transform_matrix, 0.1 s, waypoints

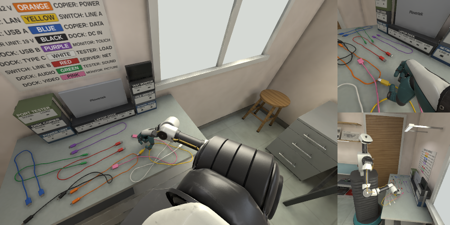R 386 -276 829, -1 50 -87, 100 3 0, 12, tips 17 28 107, 18 66 107, 6 43 74, -10 40 66, -21 39 59. Base. Head -51 46. Camera 46 -68 1500, 43 -54 -72, -78 -62 1
matrix: -0.026 1.000 -0.012 0.386 0.865 0.028 0.500 -0.276 0.501 0.003 -0.866 0.829; gripper: 0.012; thumb: 0.017 0.028 0.107; index: 0.018 0.066 0.107; middle: 0.006 0.043 0.074; ring: -0.010 0.040 0.066; little: -0.021 0.039 0.059
base: 0.000 0.000 0.000
head: -0.897 0.799

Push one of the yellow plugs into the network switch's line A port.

matrix: -0.028 0.999 -0.017 0.383 0.865 0.033 0.501 -0.259 0.501 -0.001 -0.865 0.818; thumb: 0.016 0.028 0.106; middle: 0.007 0.043 0.073; ring: -0.010 0.040 0.067; little: -0.022 0.040 0.059
base: 0.000 -0.001 -0.001
head: -0.885 0.798
